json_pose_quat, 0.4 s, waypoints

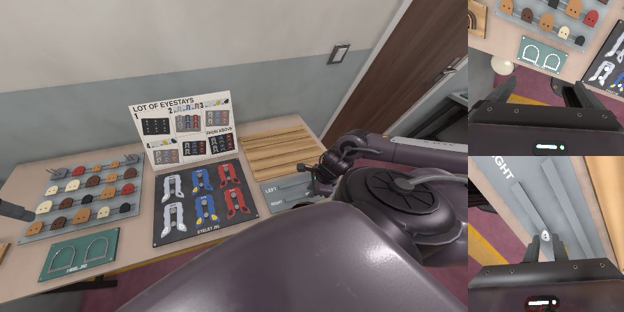R 183 -450 36, 0 0 -100, 74 -67 0, 23. L 445 361 274, 0 0 -100, 0 -100 0, 110. Base. Head -31 53. Camera 116 -40 633, 52 -32 -80, -52 -85 0
{"right": {"position": [0.183, -0.450, 0.036], "rotation": [0.001, 0.914, 0.406, -0.002], "gripper": 0.023}, "left": {"position": [0.445, 0.361, 0.274], "rotation": [0.000, 1.000, 0.000, -0.001], "gripper": 0.110}, "base": [0.000, 0.000, 0.000], "head": [-0.548, 0.920]}

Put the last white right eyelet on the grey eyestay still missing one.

{"right": {"position": [0.183, -0.450, 0.033], "rotation": [0.000, 0.879, 0.477, -0.003]}, "left": {"rotation": [0.001, 1.000, 0.000, -0.002]}}
